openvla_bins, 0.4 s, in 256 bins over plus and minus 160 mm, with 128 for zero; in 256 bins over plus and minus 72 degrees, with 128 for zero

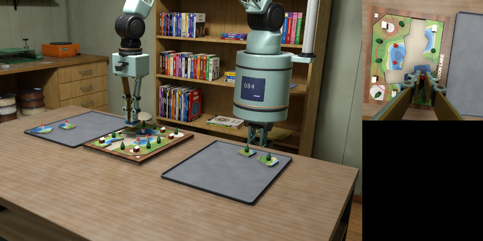R -194 -20 1424, -2 95 31, -82 -19 54, 12. Camera 1298, 2 -96 -29

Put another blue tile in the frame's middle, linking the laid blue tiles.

146 155 106 128 152 135 0
